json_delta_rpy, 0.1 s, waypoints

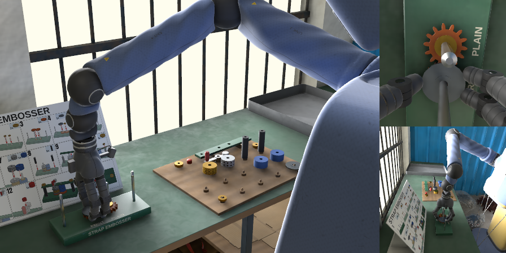R 705 246 874, -1 0 -100, -100 9 1, 48, tips 0 -37 176, 15 34 178, -15 34 178. Camera -291 751 1581, 70 -60 -40, -65 -76 0

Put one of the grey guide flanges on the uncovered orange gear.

{"arm": {"position": {"x": 0.7, "y": -0.3, "z": 8.8}, "rotation": {"roll": 0.0, "pitch": -0.1, "yaw": -0.2}, "thumb": {"thumb_x": 0.0, "thumb_y": -1.1, "thumb_z": 0.0}, "index": {"index_x": 0.0, "index_y": 1.0, "index_z": 0.0}, "middle": {"middle_x": 0.0, "middle_y": 1.0, "middle_z": 0.0}}}
